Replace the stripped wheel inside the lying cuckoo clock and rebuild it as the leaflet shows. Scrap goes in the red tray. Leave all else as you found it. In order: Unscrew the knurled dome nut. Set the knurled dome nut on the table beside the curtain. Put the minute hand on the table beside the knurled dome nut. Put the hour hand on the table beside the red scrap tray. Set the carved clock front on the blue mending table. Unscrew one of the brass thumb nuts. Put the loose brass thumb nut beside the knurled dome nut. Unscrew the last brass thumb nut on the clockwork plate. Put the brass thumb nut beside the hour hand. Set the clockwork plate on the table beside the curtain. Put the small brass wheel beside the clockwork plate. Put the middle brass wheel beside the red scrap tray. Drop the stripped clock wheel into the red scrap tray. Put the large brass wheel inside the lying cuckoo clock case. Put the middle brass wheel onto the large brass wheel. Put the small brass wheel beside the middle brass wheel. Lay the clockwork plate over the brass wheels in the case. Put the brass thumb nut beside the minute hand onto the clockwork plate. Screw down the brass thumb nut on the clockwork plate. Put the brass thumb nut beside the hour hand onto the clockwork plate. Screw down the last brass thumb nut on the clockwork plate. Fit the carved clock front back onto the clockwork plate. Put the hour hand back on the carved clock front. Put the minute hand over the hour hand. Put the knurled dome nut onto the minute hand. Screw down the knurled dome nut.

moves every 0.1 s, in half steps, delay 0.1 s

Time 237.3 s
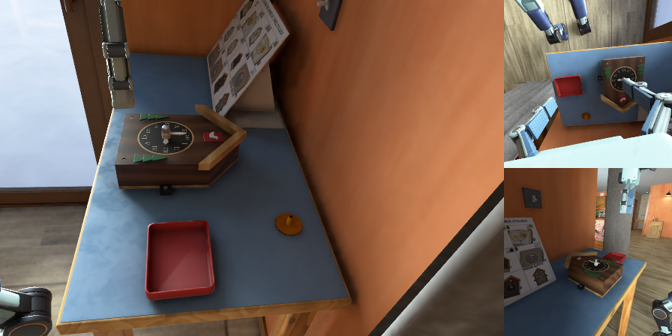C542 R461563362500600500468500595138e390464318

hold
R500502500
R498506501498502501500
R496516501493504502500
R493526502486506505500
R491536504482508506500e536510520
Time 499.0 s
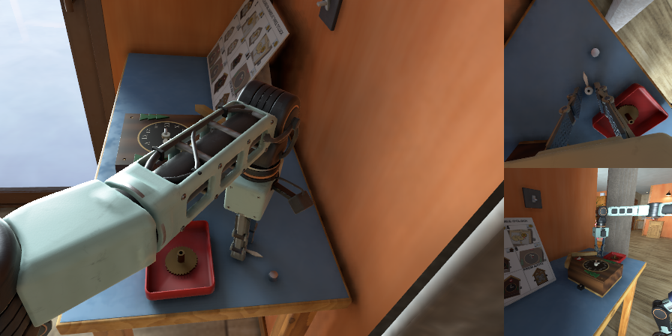C542 R512630346500600500464500407030e459556276

hold
R500500500
hold
hold
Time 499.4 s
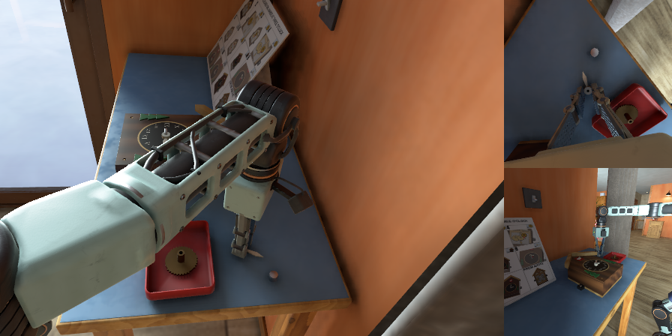C542 R512630346500600500464500407017e459556276

hold
hold
hold
R500480500e499498498
R500456500
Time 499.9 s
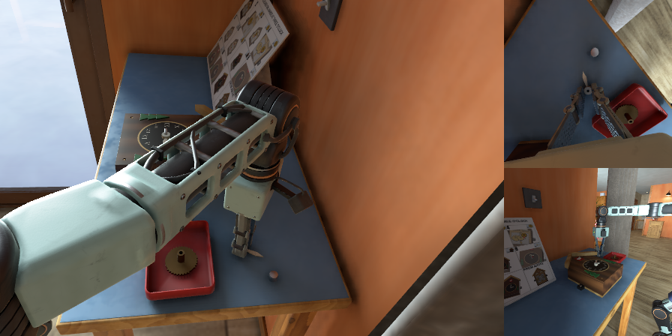C542 R512630346500600500464500407017e458556275

R500430500500494500500
R500410500500490500500e503456505
R497398505499486502500e500450508
R491402512499484502500e501452513
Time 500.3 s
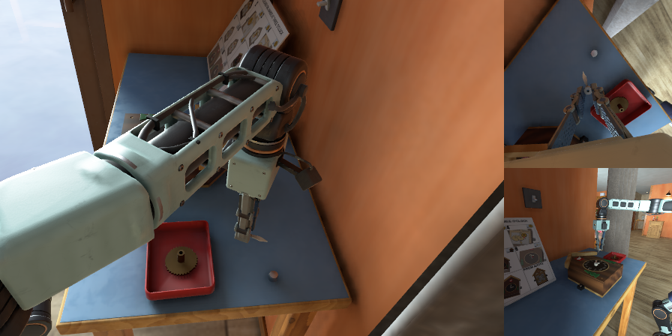C542 R512613346500600500469501405017e458546276

R472424534499482502500e503464519
R457448555500482500500e507474527
R444478572498482499500e509484536
R437494583500482500500e513492545
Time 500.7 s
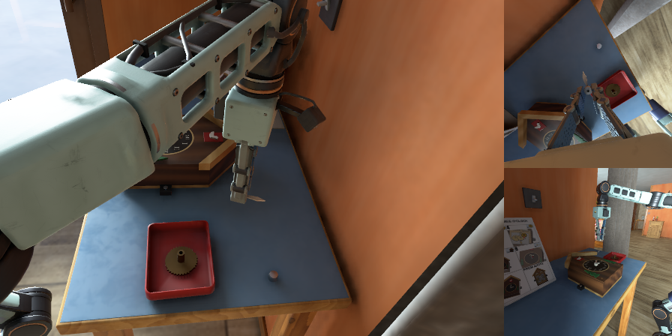C542 R505598355500600500482500402017e460540281

R434502586499484502500e512498547
R432502585499484502500e512500549
R432502584500484500500e512498557
R434500586502484501500e509498558
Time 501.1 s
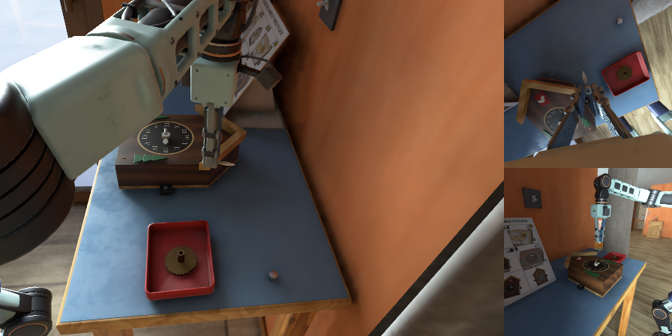C542 R490598374500600499495499400017e463539293

R434500584502484501500e508502562
R434500584502484501500e506500570
R434500584502484501500e503498573
R440504577500486500500e500498570
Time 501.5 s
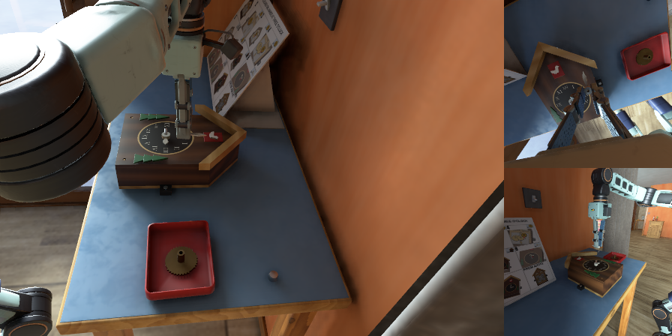C542 R476598393501600500507500400017e464539308

R456516557500488500500e499506549
R472528534502492501500e501518527
R488532515
R497530505
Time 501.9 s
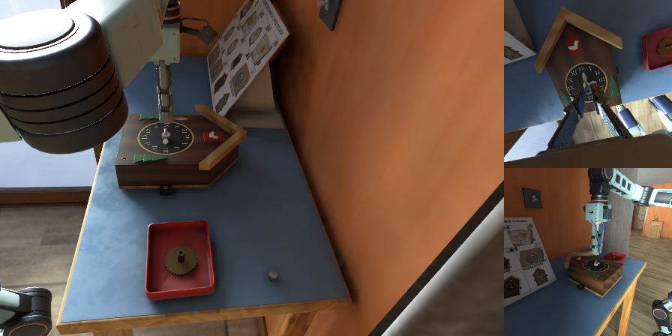C542 R467602404500600500515500401017e464541316

R500518500
hold
hold
hold
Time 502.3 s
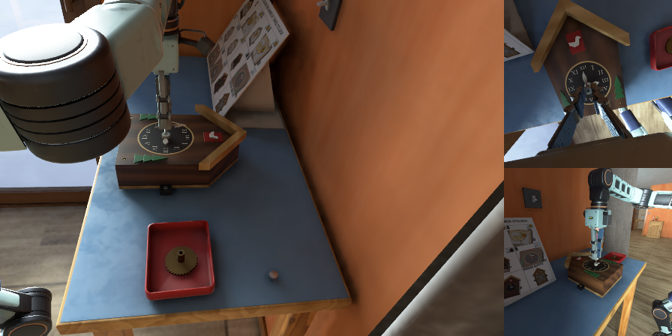C542 R467606404500600500514500401017e464542316

hold
R502506499
R502514499
R502516499
R500512500
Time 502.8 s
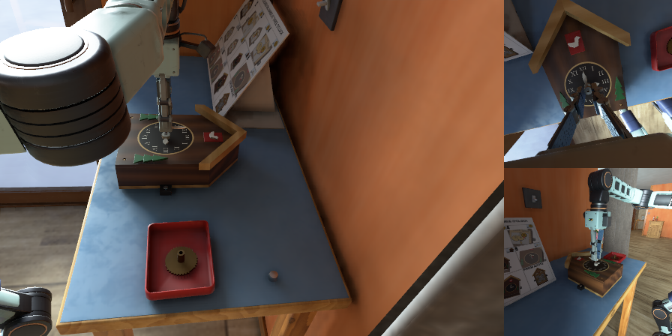C542 R467608404500600500514500401017e464543315

R500508500
hold
hold
hold
R501502496502500501500
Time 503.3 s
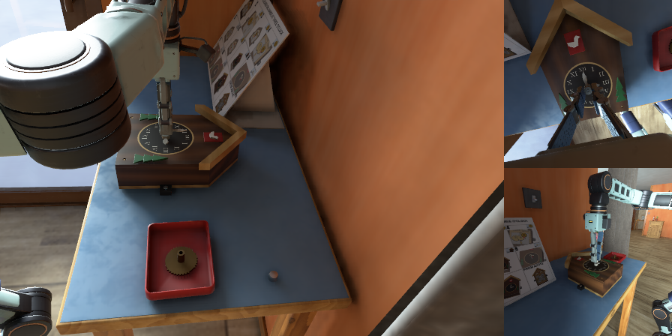C542 R467609404500600500514500401017e464543315

R500506494506500502500
R502508494508500502500
R502508494508500502500
R502506494508500502500
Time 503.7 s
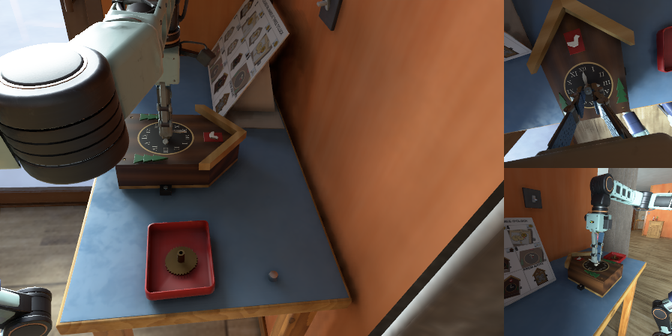C542 R467610403499600506514506401017e465545311

hold
R500504500492500498500e500504516
R499506502482500497500
R499506502484500498500
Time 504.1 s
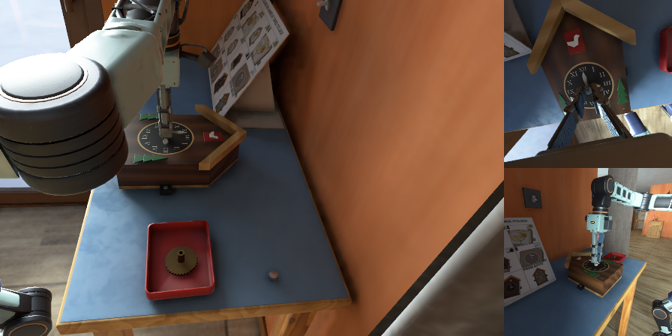C542 R467611403499600502514503401017e465546314

hold
R500500500
hold
hold
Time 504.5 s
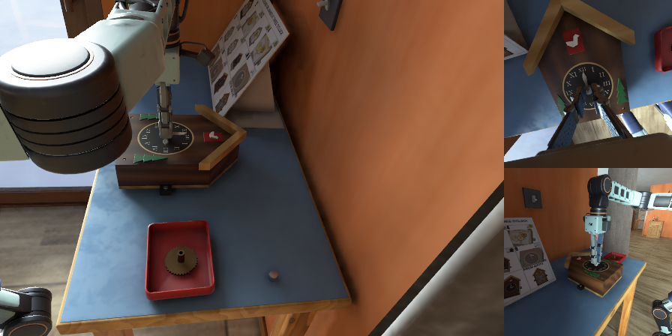C542 R467611404500600500514500401017e465545315

hold
R500502500
hold
hold
R500502500500500500515
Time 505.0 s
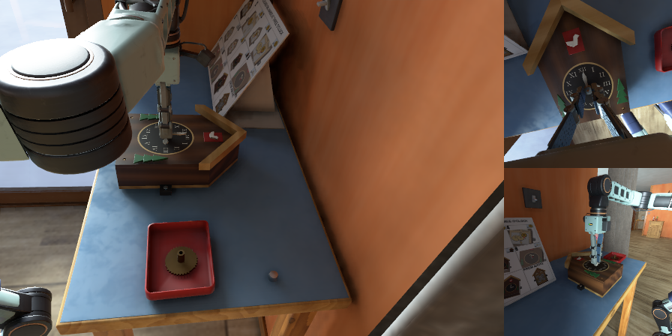C542 R467611404500600500514500401017e465545315

R500502500500500500513
hold
hold
R500498500
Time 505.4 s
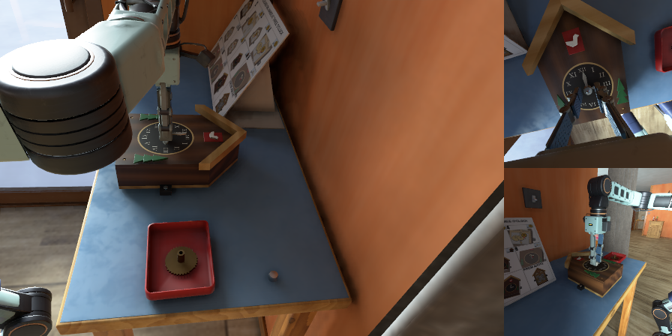C542 R467611404500600500514500401030e465545315

R500488500
R500476500
R500464500
R502456499
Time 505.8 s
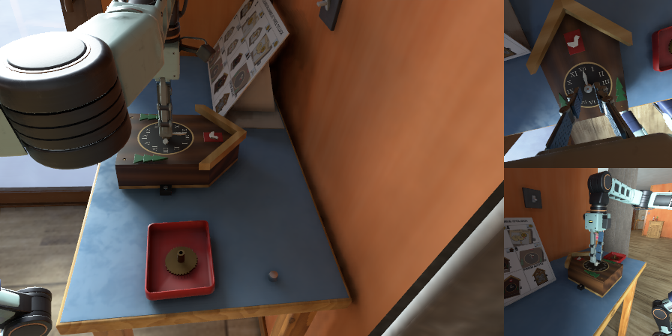C542 R467607404500600500514500401030e464542315

R512456485500498500500e499482489
R525462469e500490475
R543476445500496500500e501494451
R558488428500494500500e500496438
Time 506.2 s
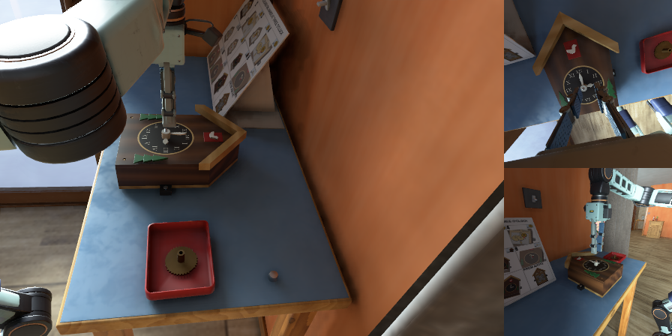C542 R473599397500600500516500401030e464539309

R565498420499494502500e498502435
R567500420500496500500e496504437
R567502420500496500500e494506438
R567500418498494499500e492506444
